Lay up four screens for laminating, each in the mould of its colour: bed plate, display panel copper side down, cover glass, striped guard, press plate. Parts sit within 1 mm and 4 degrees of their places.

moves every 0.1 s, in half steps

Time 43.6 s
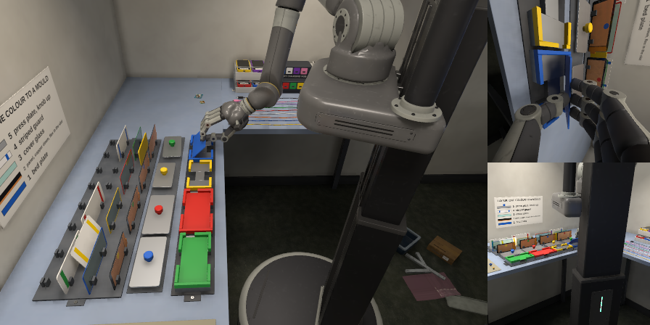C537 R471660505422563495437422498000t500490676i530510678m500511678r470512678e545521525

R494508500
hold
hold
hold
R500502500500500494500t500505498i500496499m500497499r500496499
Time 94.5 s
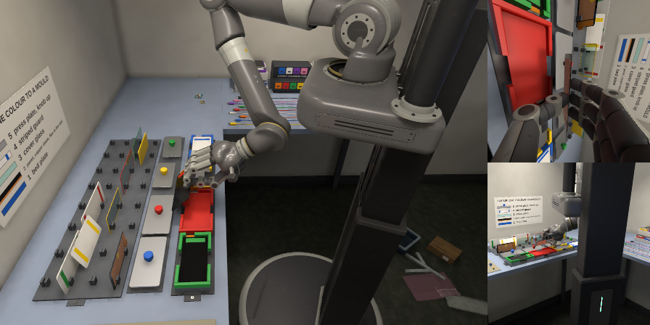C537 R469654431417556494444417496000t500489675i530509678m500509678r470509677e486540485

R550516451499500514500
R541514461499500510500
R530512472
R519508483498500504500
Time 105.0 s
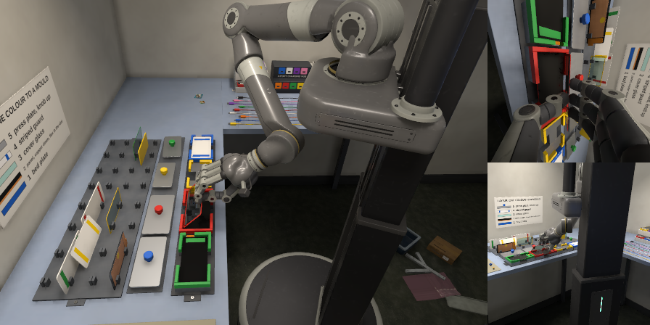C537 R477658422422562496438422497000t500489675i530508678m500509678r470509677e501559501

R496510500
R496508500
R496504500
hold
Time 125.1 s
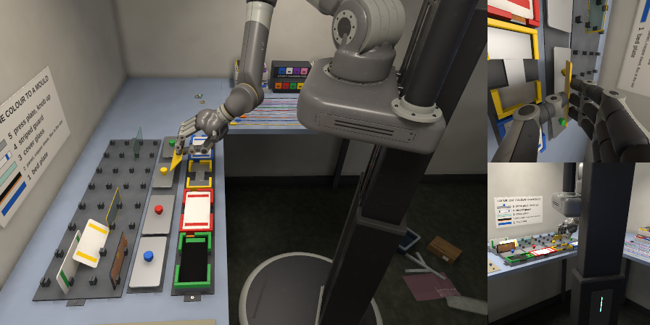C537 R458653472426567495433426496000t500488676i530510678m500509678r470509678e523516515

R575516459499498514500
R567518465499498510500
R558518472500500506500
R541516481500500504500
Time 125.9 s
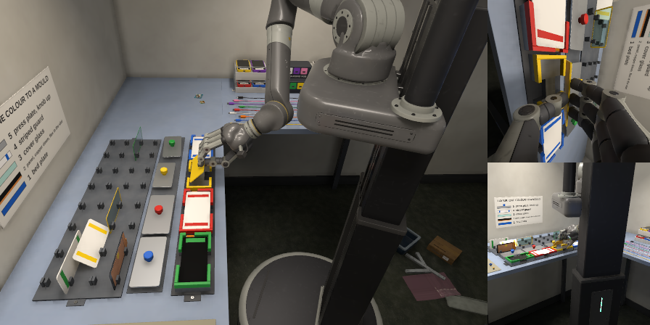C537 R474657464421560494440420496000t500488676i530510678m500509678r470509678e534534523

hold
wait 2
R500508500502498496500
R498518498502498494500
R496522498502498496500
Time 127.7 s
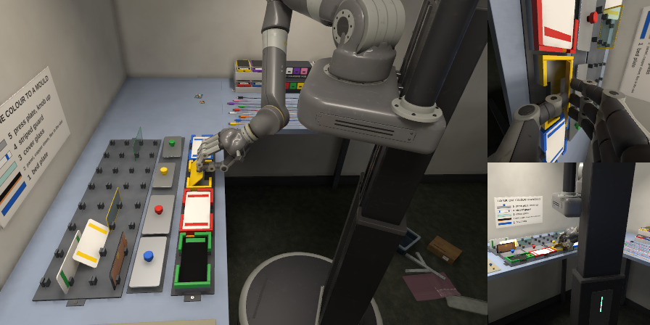C537 R473662464422563494438422494000t500488676i530510678m500509678r470509678e531536522

R500504500500500494500t500509496i500496498m500495497r500496498
R504506500501500488500t500503499i500499500m500498500r500499500
R502508500501500482500t500499500i500501500m500501500r500501500
R502508500502502476500t500498500i500502500m500502500r500502500
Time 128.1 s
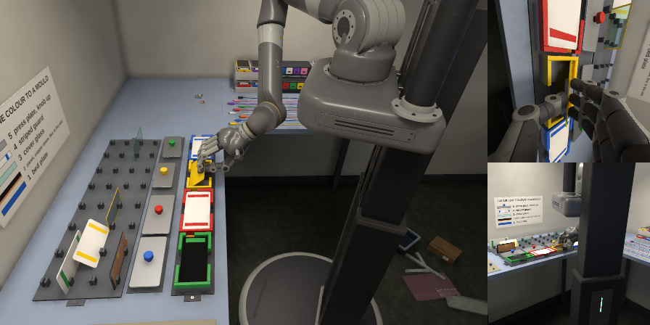C537 R474664464429570495430429494001t500486676i530511678m500510679r470510678e527532520

R498508500502502472500t500497500i500504500m500503500r500504500
R494508500502500470500t500496500i500505500m500504500r500504500
R494508500500500470500t500488499i500511500m500513500r500513500
R496510500502502470500m500511500r500511500
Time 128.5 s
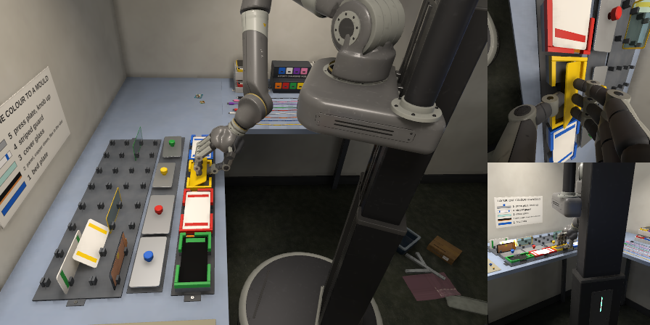C537 R473666464446584496416446494015t500479676i530518678m500518678r470518678e515520511

R498514500502502470500t500492500r500508500
R498516498502502472500t500497500
R502514498501500482500
R506510502501500490500
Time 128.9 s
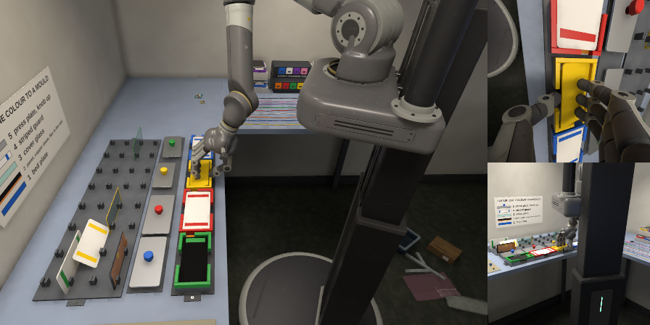C537 R474669464460592497409460493026t500474676i530523678m500523678r470523678e504513500

R510506503
R508500501
R506492498500500498500t500501500
R506482498500500496500
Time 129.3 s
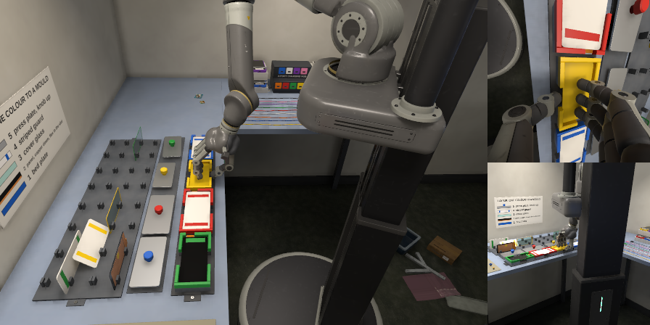C537 R475669464462592497408462494026t500474676i530523678m500523678r470523678e503512499

R502466498500500496500
R495454492500500494500
R481456464501500492500e478444442
R465466433501500492500
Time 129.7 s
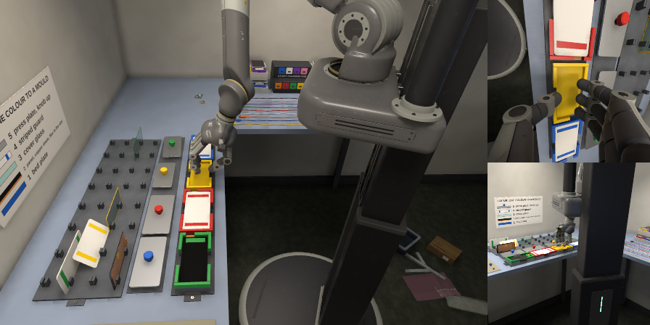C537 R473660458466594497406466494025t500475676i530523678m500523678r470523678e501501491

R456480415500500494500
R453490408502500494500
R453494406502500494500
R453494406500500494500
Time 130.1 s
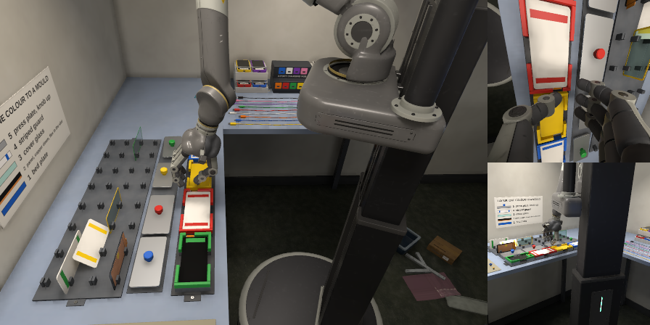C537 R463658438470596498405470494025t500475676i530523678m500523678r470523678e489496468

R453494406e468490393
R455494408500500496500e476490392
R455494408500500494500e484488383
R455494408500500494500e493490377
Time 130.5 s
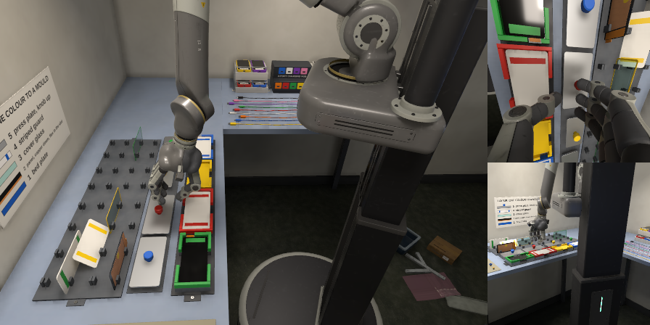C537 R453656418474597498404474494025t500475676i530523678m500523678r470523678e483494443

R460494417500500496500e500492384
R465494427500498496500e506494388
R467494435500498496500
R468496440
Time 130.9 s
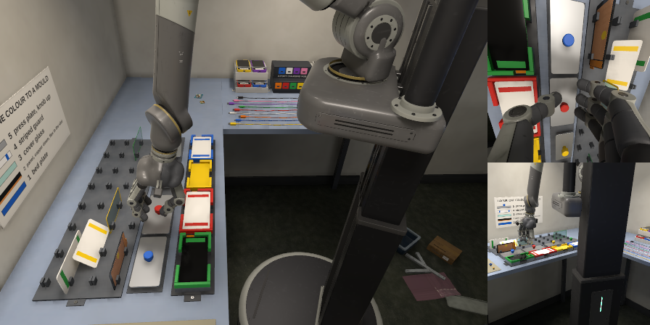C537 R445655402477597498403477493025t500475676i530523678m500523678r470523678e485493417

R472496442500500498500
R472496444
R468496438500500496500e541526377
R465496427e544532385
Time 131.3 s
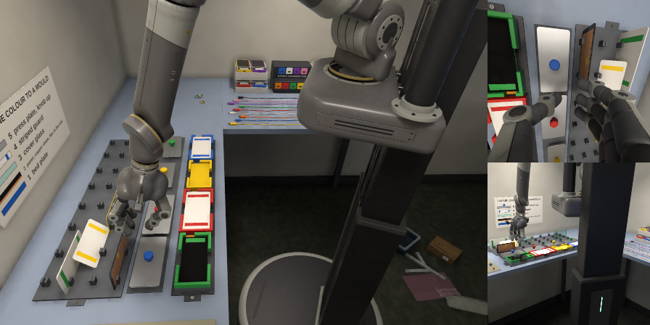C537 R438655388480598498402480493025t500475676i530523678m500523678r470523678e492496391

R461496423502500496500e541538401
R460498423502500496500
R464504439
R475514462500500500500
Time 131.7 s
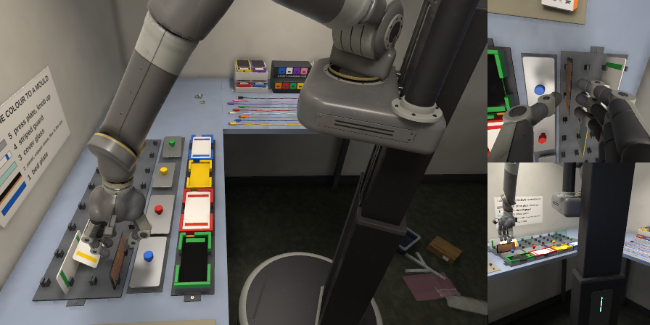C537 R430655373483598499402483493025t500475676i530523678m500523678r470523678e499505373

R485514485500500500500
R494506496
R498500500
hold
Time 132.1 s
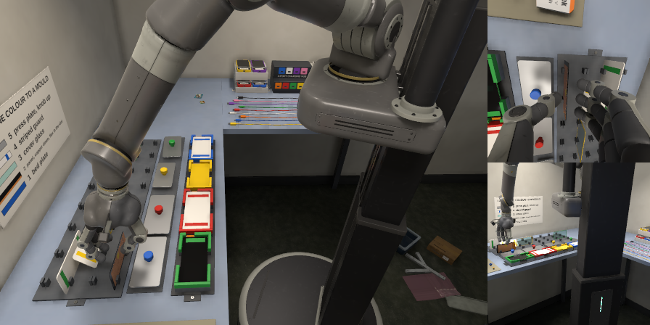C537 R429656372483598499402483493025t500475676i530523678m500523678r470523678e499509371

hold
hold
hold
R502504500t500504500i500496500m500495500r500495500
R500510500t500505500i500495500m500494500
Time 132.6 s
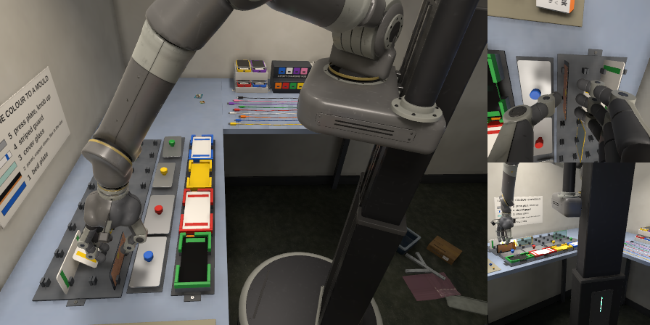C537 R429657372482598499402482493024t500476676i530522678m500523679r470522678e499509372

R500514502t500505500m500494500r500495500
R500514502t500505500i500495500m500494500r500494500
R500514502t500505500i500495500m500494500r500495500
R500512502t500505500i500495500m500494500r500494500
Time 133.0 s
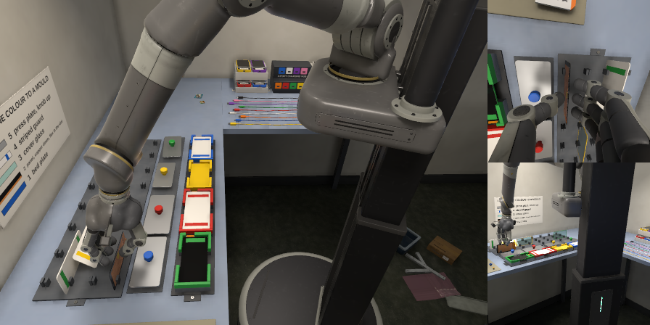C537 R429660373483598499402483493010t500482676i530516678m500515679r470515678e498511372

R500510502t500505500i500495500m500494500r500494500
Rt500505500i500495500m500494500r500494500
R500502500t500505500i500495500m500495499r500494499
Rt500505500i500495500
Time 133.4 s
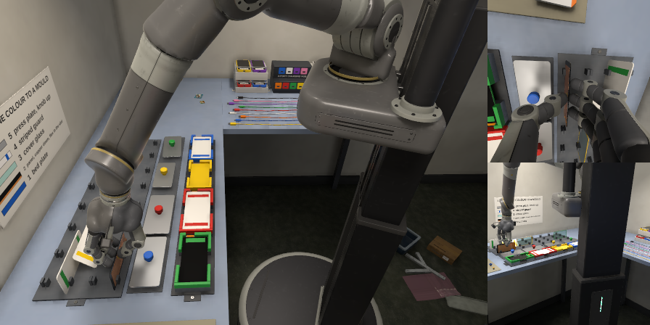C537 R429661373482598499402482493000t500486676i530511678m500509679r470509678e497512372

Rt500502499i500500499r500499499
Rt500505497i500499499m500496498r500497499
Rt500508496i500497498m500494498r500495498
Rt500509496
Ri500496499m500494498r500495498
Rt500509496r500495498
R500498500
R500488500500500502500i500497499
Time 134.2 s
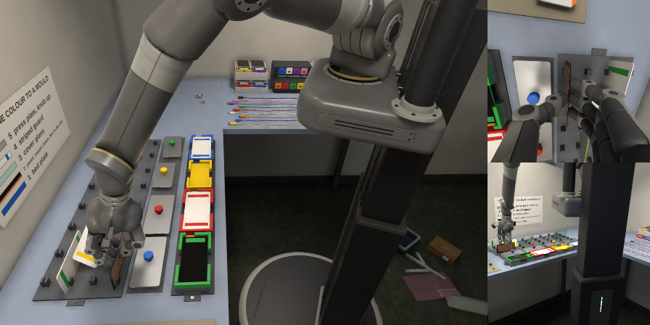C537 R429661373483598499402483493000t500488676i530509678m500508678r470508678e497512372

R502472502500500504500
R505450508499500510500
R511438519499500516500
R514456529497500514500e501438544
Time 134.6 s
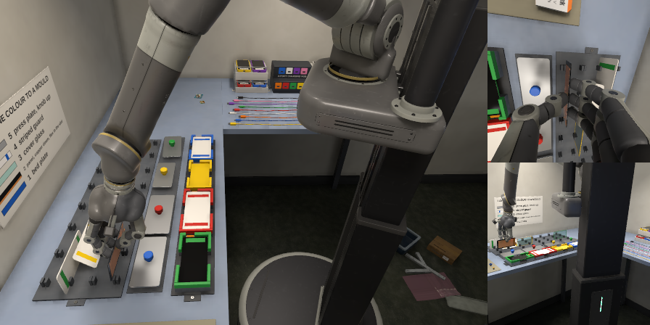C537 R430652374475597498403475493000t500488676i530509678m500508678r470508678e499501376

R517486537499500512500e479458563
R519504543501502510500
R519502543499502510500
R521500544499500510500
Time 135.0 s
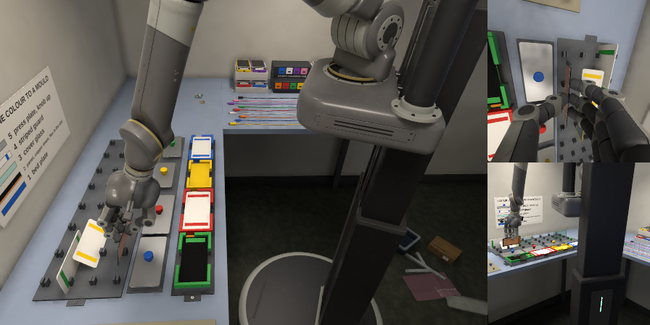C537 R434650383467594498406467494000t500488676i530509678m500508678r470508678e492493393

R522500552499498514500e460490613
R526504556497500516500e467498602
R530504562497500518500e474504584
R537506577499500520500
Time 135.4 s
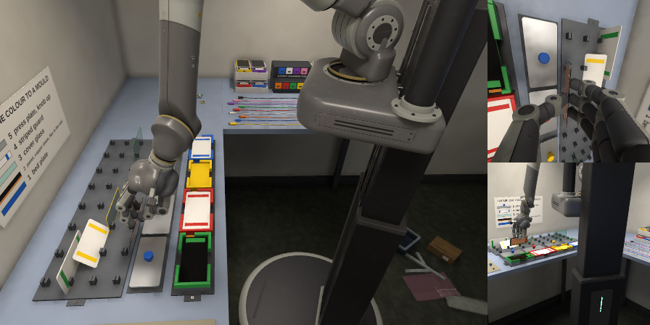C537 R439651396456590497410456494000t500488676i530509678m500508678r470508678e485492414

R542508589498500524500
R545510598498500526500
R545510600498500526500
R547510600498500526500
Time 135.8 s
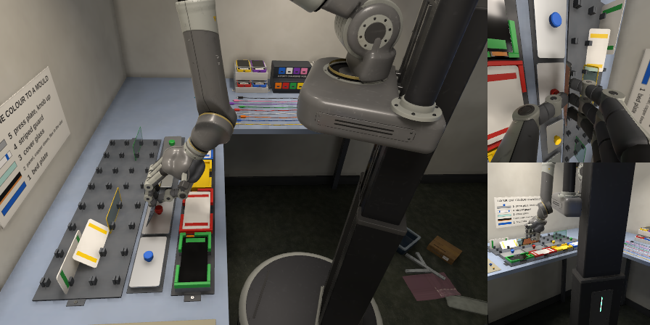C537 R448652416440580496420440495000t500488676i530509678m500508678r470508678e480500435

R547512600498500526500e484572611
R547512602498500526500e492582614
R545512602500500528500e500586614
R547512598500500526500
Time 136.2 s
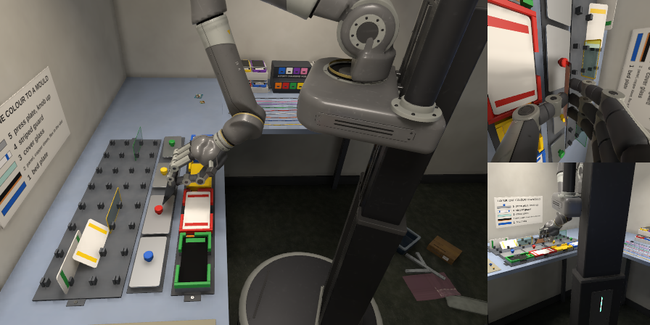C537 R457653437426567495433425496000t500488676i530509678m500508678r470508678e478515460

R547514596500500524500
R548516588500500522500
R549518576501500518500
R548520562499500512500
